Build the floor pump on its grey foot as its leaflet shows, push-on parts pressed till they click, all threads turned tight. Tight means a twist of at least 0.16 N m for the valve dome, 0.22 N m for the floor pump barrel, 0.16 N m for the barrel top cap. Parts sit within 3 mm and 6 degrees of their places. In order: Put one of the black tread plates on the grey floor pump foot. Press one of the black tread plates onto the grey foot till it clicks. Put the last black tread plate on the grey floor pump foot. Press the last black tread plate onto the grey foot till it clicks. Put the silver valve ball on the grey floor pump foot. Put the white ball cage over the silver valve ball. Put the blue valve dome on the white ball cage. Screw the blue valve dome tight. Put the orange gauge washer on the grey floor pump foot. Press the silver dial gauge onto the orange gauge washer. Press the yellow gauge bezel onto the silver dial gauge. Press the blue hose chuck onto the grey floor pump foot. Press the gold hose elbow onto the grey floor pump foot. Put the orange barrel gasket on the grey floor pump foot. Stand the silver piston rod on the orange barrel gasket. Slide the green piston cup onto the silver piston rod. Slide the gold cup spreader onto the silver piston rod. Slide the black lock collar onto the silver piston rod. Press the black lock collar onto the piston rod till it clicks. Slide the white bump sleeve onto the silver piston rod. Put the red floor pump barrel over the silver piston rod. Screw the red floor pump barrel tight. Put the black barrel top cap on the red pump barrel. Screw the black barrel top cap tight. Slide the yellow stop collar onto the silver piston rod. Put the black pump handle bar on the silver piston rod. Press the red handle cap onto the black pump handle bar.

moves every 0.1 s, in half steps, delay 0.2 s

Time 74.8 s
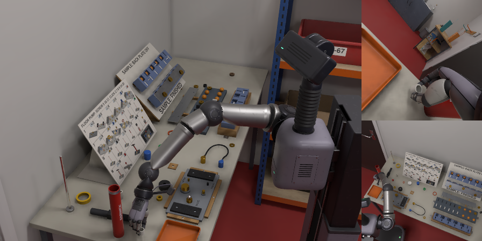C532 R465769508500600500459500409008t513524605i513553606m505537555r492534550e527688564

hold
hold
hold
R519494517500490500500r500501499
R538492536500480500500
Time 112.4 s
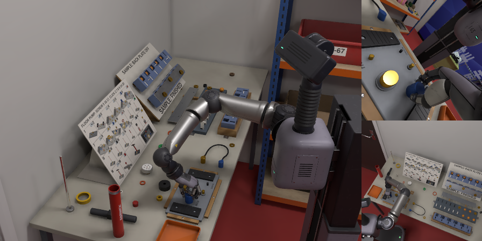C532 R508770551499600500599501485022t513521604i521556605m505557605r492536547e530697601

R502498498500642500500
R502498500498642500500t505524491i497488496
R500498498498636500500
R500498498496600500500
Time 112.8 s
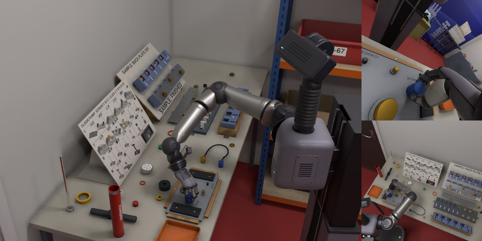C532 R508770551500600501551501414022t510521604i521556605m505557605r492536547e539696615

Rt511524492m499487495
R498496498498526502500
hold
Rt514524492
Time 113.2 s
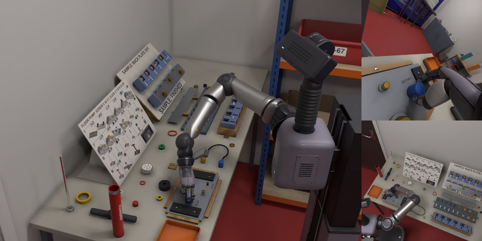C532 R508770551500600500504500400022t507522604i520556605m506558605r492536547e547691623

hold
hold
R496498498500512500500
R496498498500522500500
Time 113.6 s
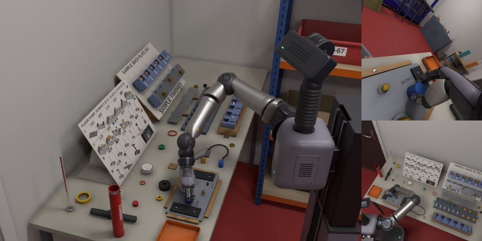C532 R508770551500600500500500400022t511521604i520555605m506558605r492536547e547690623

R496498498500522502500
hold
hold
hold
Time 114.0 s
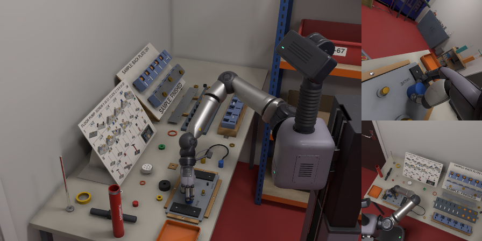C532 R508770551501600499492499400022t511521604i520555605m506558605r492536547e548689624

Rt511525491m499486495
hold
Rt509519494i498492498m499489496
Rt503506499i499497500m499496499
Rt500499500i500501500m500501500
Rt500498500i500502500m500502500
Rt500497500i500503500m500503500
Rt500497500i500504500m500504500
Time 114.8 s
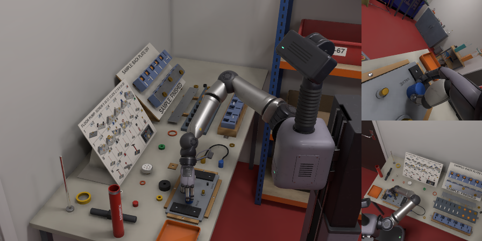C532 R508770551500600499489499401025t511520605i520556605m506559606r492536547e548688624

Rt500490500i500511500m500509500r500499504
Rt501492500i499510500m500507500
Rr500499505
Ri500502500r500499504
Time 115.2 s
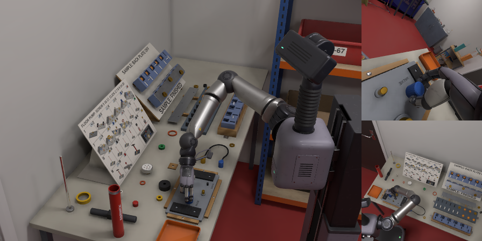C532 R508770551500600499489499401035t511515605i521562606m506564606r492536548e548688624

R502494498r500499504
R502474498
R500454498
R496444500502498498500
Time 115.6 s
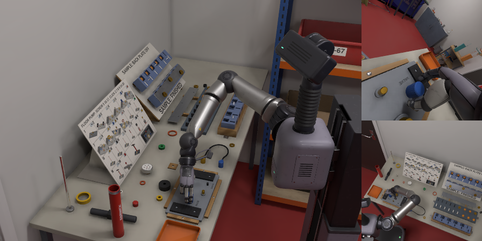C532 R508770551500600499489499401046t512510605i520569605m506569606r492534553e548688624

R492448504502492498500
R490464505504480498500t500501500
R492478506504470498500
R494488502502472498500
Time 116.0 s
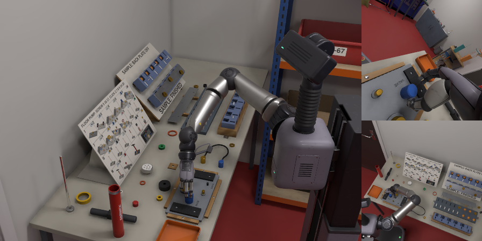C532 R507763551500600500490500400046t512509604i520569606m506569606r492534555e550685624

hold
hold
hold
hold
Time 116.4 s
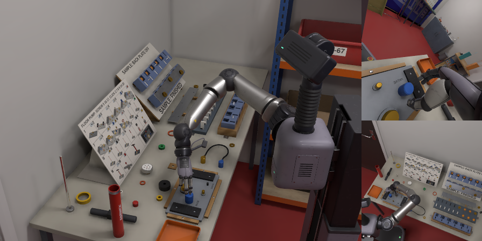C532 R506760552501600501504501400046t512510605i520569606m506569606r492534555e548686623

hold
Rt500499500i499501500m499499499
Rt500495501i498506501m499491496
Rt500488500i496513500m499475483
Rt500483499i495517498m500471467
Rt500485498i494514497m500480464
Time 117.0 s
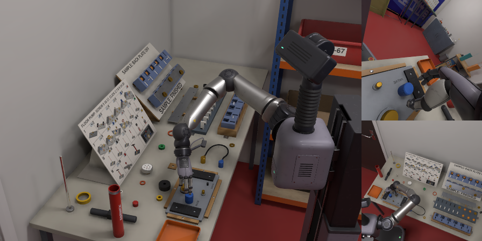C532 R506760552501600501505501400048t512507605i519573606m505563603r492534555e548686623

Ri497508498m501492478
Ri498503499m501499490
Rm500500496
Rm500500497
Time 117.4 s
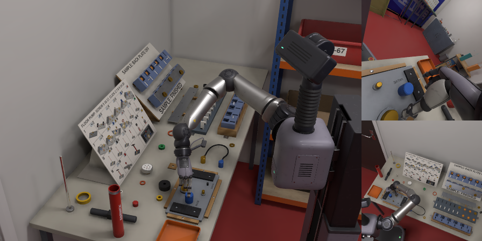C532 R506760552501600501505501400059t512491603i513589604m505537566r492534555e548686623

R498500500502492500500t501508500i500490499
R492500504504476498500t501513496i500482490
R488500505504462496500t500515489i500483487
R484500507504454496500t500512488i500493491
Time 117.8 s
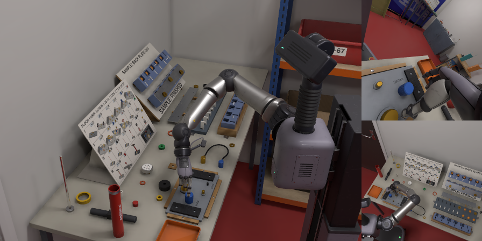C532 R506760552501600501506501400057t513492604i513586604m505537562r492534555e548686623

R481500509504450496500t499505498i500498500
R483500509504450496500t499500498i500499499
R483500509504448494500t500502498i500498499
R484500507504448494500t500508497i501493497m500500498r500500499
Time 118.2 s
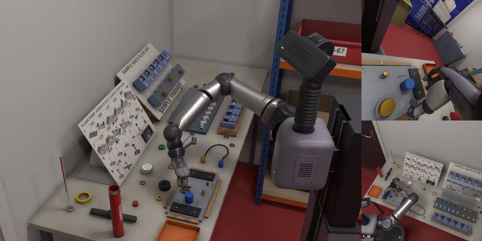C532 R503760554502600505532504405032t513508595i513570594m505537562r492534555e544688620

R482500507504448494500t501513498i502489497m500500497r500500497
R482500507504450496500t500499499i500501499m500500501r500500501
R483500509504450496500t500495498i499506500m500500502
R483498509504450496500r500500502
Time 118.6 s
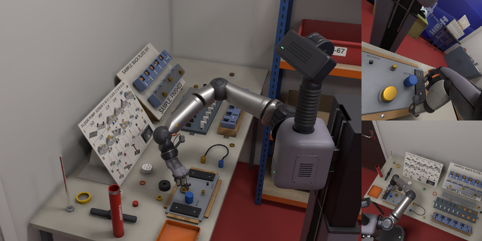C532 R500760556503600508557504418019t513517592i514561590m505537560r492534553e538691613

R483498509504448496500
R483500509504448496500t500499500
R483500509504448496500
R483500509504450496500
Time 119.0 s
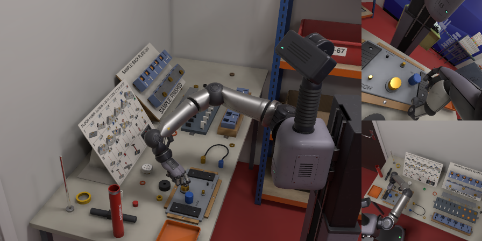C532 R498760558503599510576504435029t513510591i513568591m505537562r492534556e533692606

R483500509504450494500
R484500507504450494500
R484498507504448496500
R483498509506448496500
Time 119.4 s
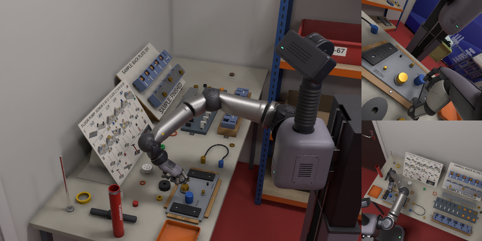C532 R495761560502599513591503458030t513510591i513568591m505537562r492534556e530694598

R483500509506448498500
R485500509506450500500
R485500509506450502500
R485498509506448502500
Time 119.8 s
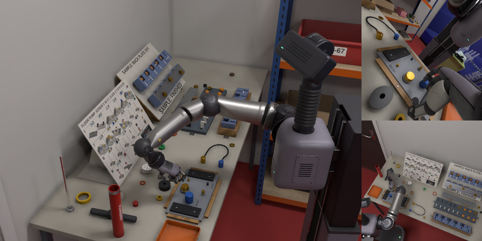C532 R491761561500599516599502489030t513510591i513568591m505537562r492534556e527695591

R485498509506448502500
R485498509506448502500
R485500509506450504500
R483500511506450504500
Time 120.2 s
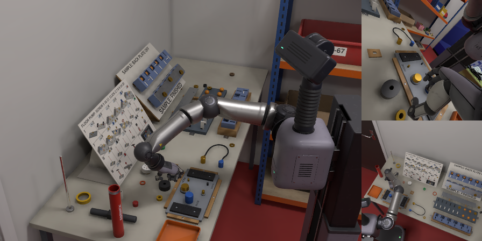C532 R489761563494598518598503518030t513510591i513568591m505537562r492534556e526694586

R483500511506450504500
R485498511506448504500
R485498511506448504500
R485500511506448504500
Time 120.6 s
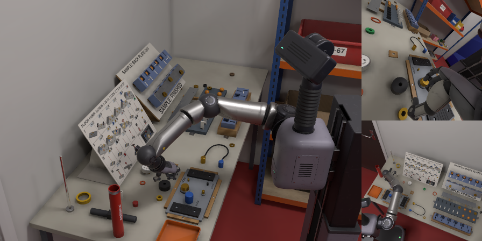C532 R485761565487598518590504544030t513510591i513568591m505537562r492534556e526693585

R485500511504450502500
R485500509504450502500
R488500507504458502500
R492500506504472502500
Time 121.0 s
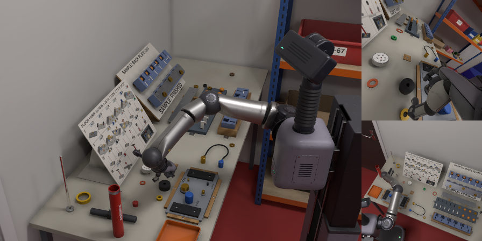C532 R483761567480597516574504568030t513510591i513568591m505537562r492534556e527690585

hold
R500498500
hold
hold
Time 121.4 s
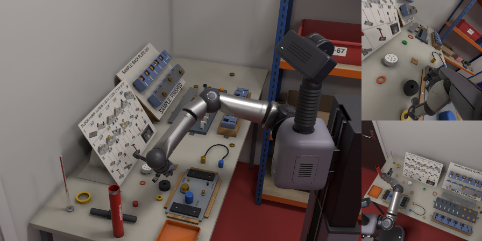C532 R481762568477596514562503578030t513510591i513568591m505537562r492534556e527688586

R498500502502484502500
R492500506502468502500
R487502509504456502500
R485500511506452502500
R485502511506450504500
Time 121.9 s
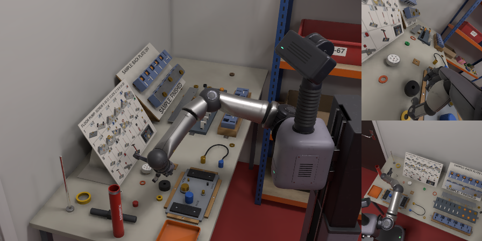C532 R480762568476596513557503582030t513510591i513568591m505537562r492534556e527687587

R485502511504450504500
R485502511502448504500
R485504511500448504500
R485504511498448506500
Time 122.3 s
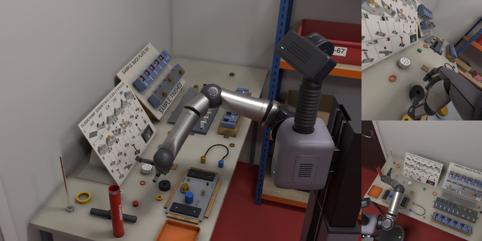C532 R478762570471595509533501595030t513510591i513568591m505537562r492534556e529685589

R485504511498448506500
R485504513498450506500
R485504513498450506500e521496549
R485506511496448506500e521498547
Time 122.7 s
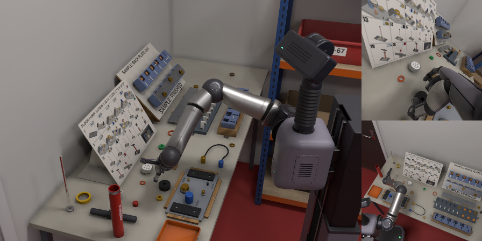C532 R475763572468595501508502600030t513510591i513568591m505537562r492534556e531682595

R485506511496448506500e523498547
R485506511498448506500e524498545
R485506511498450506500
R485508513498450506500
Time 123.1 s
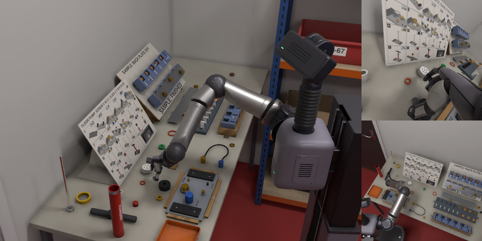C532 R472764574466593488476504597030t513510591i513568591m505537562r492534556e534681602

R483508513496450506500
R483508513496448506500
R483506511496448506500
R485506511498448506500
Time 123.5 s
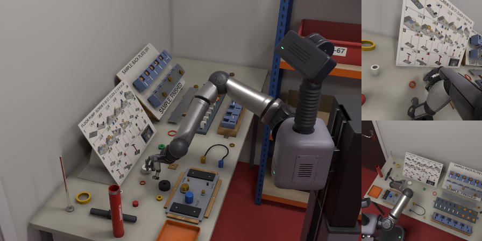C532 R470766576468592478450504587030t513510591i513568591m505537562r492534556e538681609

R483506511498448506500
R483508511498450506500
R483508511498450506500
R483508511496450506500
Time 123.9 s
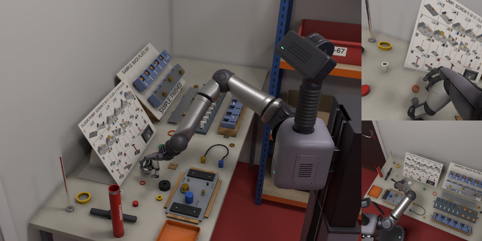C532 R467767577474591467428504569030t513510591i513568591m505537562r492534556e542682615

R483506511496448506500
R483506511498448506500
R485508511498450506500
R485512509498454506500
